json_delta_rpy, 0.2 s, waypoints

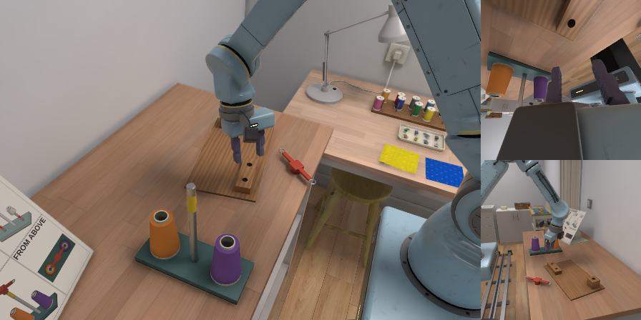R 487 -53 118, -20 15 -97, -61 -80 0, 44. Camera 279 464 587, 28 -70 -65, -91 -41 6

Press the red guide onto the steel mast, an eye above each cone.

{"arm": {"position": {"x": -26.4, "y": -44.9, "z": -15.7}, "rotation": {"roll": 0.0, "pitch": 0.4, "yaw": 0.3}}}
